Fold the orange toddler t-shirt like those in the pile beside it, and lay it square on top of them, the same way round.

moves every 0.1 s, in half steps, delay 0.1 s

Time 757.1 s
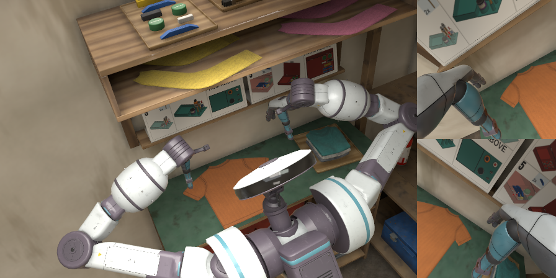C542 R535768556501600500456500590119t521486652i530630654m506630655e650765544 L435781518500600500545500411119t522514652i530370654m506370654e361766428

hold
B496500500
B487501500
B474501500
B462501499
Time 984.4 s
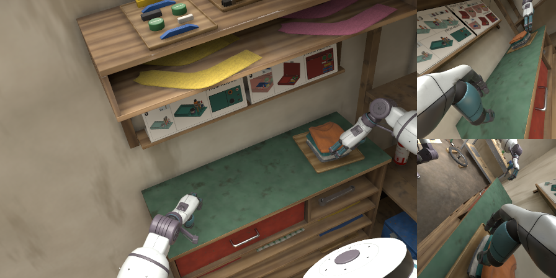C542 R602810559488594533408502460060t522518653i530598654m506598654e689774463 L444806485501592538467536413047t521475653i530409655m506408654e395786338

R500474517492506503500
R499476523493506500500
R497482524493508500500
R498490521494506502500
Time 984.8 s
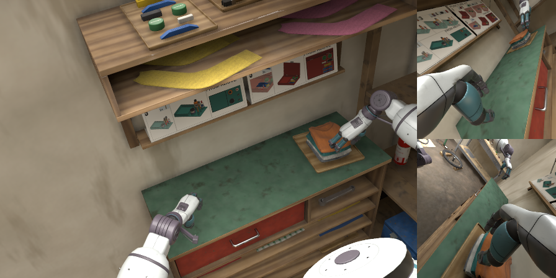C542 R602805563488595528407499464060t522518653i530598654m506598654e685773467 L444806485501592538467536413047t521475653i530409655m506408654e395786338

R499496520496506501500
R499500520496506501500
R496502519496504501500
R496504519496504501500
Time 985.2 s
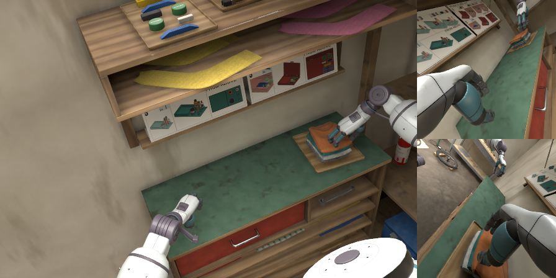C542 R602804567488596525405497468060t522518653i530598654m506598654e682773469 L444806485501592538467536413047t521475653i530409655m506408654e395786338

R496504519497504499500
R495504518497504499500
R496506515497504499500
R498514511
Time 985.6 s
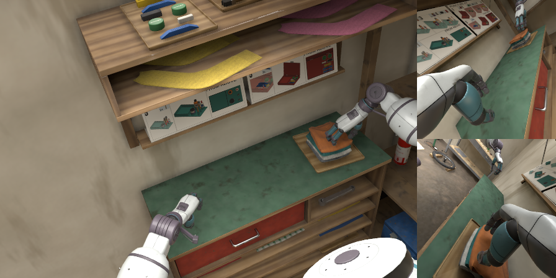C542 R601804571488597522404495471060t522518653i530598654m506598654e677773472 L443806485501592538467536413047t521475653i530409655m506408654e395786338

R498524508
R499526506
R499524503
R500524500e503502498
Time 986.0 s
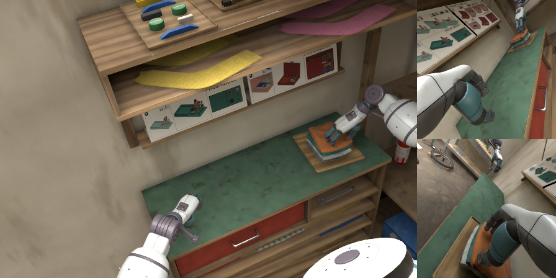C542 R600809573489597522404495472060t522518653i530598654m506598654e676775473 L443806485501592538467536413047t521475653i530409655m506408654e395786338

R500522500e503500498
R500516500
R500512500
R499508503
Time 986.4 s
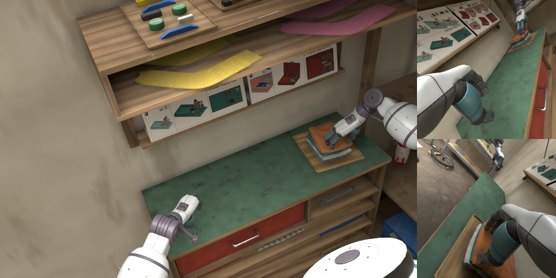C542 R600813573489597522404495472060t522518653i530598654m506598654e677775473 L443806485501592538467536413047t521475653i530409655m506408654e395786338

hold
R500504500
R500504500
Rt500500501
hold
